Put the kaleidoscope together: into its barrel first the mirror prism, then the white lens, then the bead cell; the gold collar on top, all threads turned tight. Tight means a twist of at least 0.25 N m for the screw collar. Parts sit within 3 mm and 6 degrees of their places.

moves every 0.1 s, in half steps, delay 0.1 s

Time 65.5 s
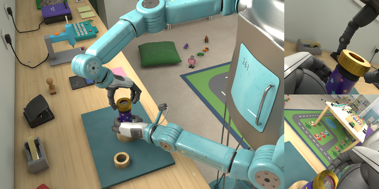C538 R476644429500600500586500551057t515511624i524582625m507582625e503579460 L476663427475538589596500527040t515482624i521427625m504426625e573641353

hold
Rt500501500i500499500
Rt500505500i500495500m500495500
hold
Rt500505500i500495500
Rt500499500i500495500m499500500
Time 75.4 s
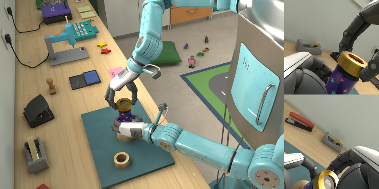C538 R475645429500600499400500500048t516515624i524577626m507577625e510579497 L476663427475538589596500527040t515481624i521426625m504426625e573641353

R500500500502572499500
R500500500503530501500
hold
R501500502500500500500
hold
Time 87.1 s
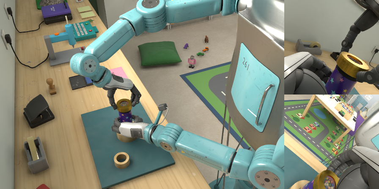C538 R475646429499600500599501512047t514516624i524577625m506578625e503580464 L476663427475538589596500527039t515481624i521427625m504426625e573641353

R500500500499610498500t503529493i498484497e504502589
R500500500499610498500m500483495
R498500501500610500500
R498500501500610500500e529490614
R499500503498610501500
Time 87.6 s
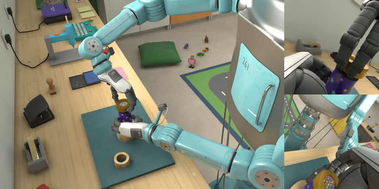C538 R475646429500600501564501423047t514516624i524577625m506578625e507579490 L476663427475538589596500527039t515481624i521426625m504426625e573641353

R499500503498610501500
R498500501498602501500e536470577
R498500501498590501500t505529493
R500500500500576500500
R500500500500566500500e508448514
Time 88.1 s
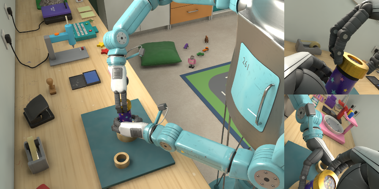C538 R475646429501600501482501402047t515515624i524577625m506577625e515572507 L476663427475538589596500527039t516481624i521426625m504426625e573640353

R500500500498546501500
hold
hold
hold
R501500502502522499500e502502503
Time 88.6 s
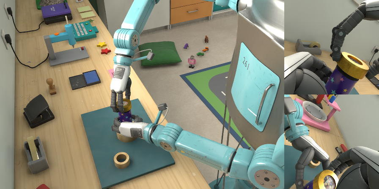C538 R475646429501600500463500407047t515515624i524577625m506577625e515566507 L476663427475538589596500527039t515481624i521426625m504426625e573640353

R503500501502544499500
R503500501500554500500
R500500500500556500500
R498500501500556500500 L499502498502500499500
R498500501500552500500
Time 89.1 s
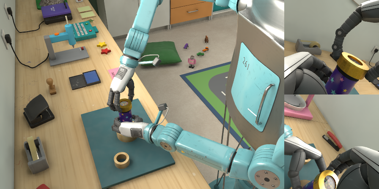C538 R476646429501600500427501432046t512515624i525576625m507577625e516569508 L476663427476537589597500526039t515481624i521426626m504426626e572640353

R498500501498534501500t507530493m499484496
R498500501500516500500 L501502497
Rt513530493m499483495
hold
hold
R499500503500516500500t514530493
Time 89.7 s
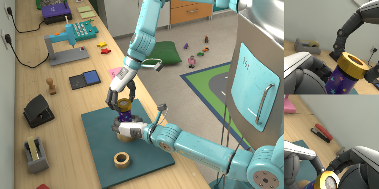C538 R475646429500600500418500443046t509516624i525575625m508578625e516572508 L476663427477537590597500525039t515480624i521426626m504425626e572640352

R499500503500528500500
R498500501500522500500t515531492i496486497
hold
Rt515531492m498483495
Lt505473493i499521495m500514495
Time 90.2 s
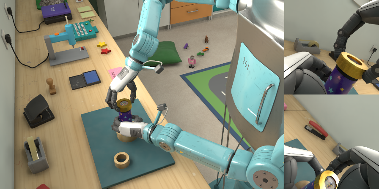C538 R475646429500600499412500452046t511516624i525575625m508578625e515573507 L476663428477537590597500525039t514480624i521426626m504425626e571640352

hold
Rt508516498i498492499m499491498 Lt503486498i499511498m500507498
Rt499500500i500499500m501500500 Lt501500500i500500499m500501500
Rt499499500i500501500m500501500 Lt500501500i500499500m500499500e506506501
Rt499499500i500502500m500502500 Lt500501500i500498500m500498500
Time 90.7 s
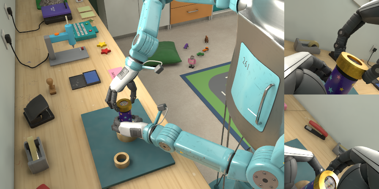C538 R475646429500600500412500453049t511513624i525576625m508579626e515573507 L476663427477537590597500525042t514482624i521425626m504424626e572640351

Rt500499500i500502500m500502500 Lt499501500i500498500m500498500
Rt500498500i500502500m500503500 L500500500500498500500t499502500i500498500m500497500e500500500
R500490500t502493500i499508500m500507500 L502496492t500508499i500493499m500493499e499500484
R500474500t503489500i499513500m499512500 L506488475t501513500i500489499m500489499e502502466
R500454504496502498500t503486500i499515500m499515500 L511478458494500499500t501516500i500485499m500485499e509504454
